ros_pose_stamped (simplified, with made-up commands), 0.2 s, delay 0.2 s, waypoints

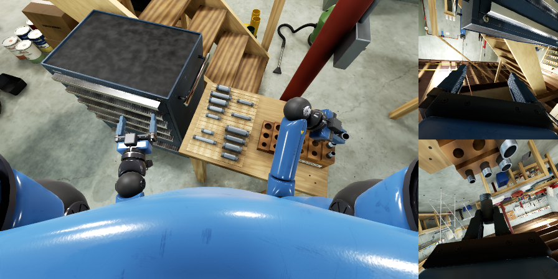R 350 -452 1048, -16 -86 -49, 93 -30 20, 26. L 399 244 1077, 99 9 -5, -9 100 0, 94. Base. Head 0 66. Camera 92 0 1600, 41 0 -91, 0 -100 0
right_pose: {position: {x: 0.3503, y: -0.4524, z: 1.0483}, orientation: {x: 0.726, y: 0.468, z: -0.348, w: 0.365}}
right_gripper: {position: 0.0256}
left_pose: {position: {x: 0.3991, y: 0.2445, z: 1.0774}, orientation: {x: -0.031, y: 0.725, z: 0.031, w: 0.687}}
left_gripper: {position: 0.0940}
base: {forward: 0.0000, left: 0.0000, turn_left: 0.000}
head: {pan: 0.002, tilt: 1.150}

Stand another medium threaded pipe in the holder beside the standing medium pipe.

right_pose: {position: {x: 0.3493, y: -0.4526, z: 1.0484}, orientation: {x: 0.726, y: 0.469, z: -0.345, w: 0.366}}
right_gripper: {position: 0.0157}
left_pose: {position: {x: 0.3978, y: 0.2440, z: 1.0780}, orientation: {x: -0.031, y: 0.724, z: 0.031, w: 0.688}}
base: {forward: 0.0314, left: 0.0076, turn_left: -0.020}
head: {pan: -0.002, tilt: 1.149}
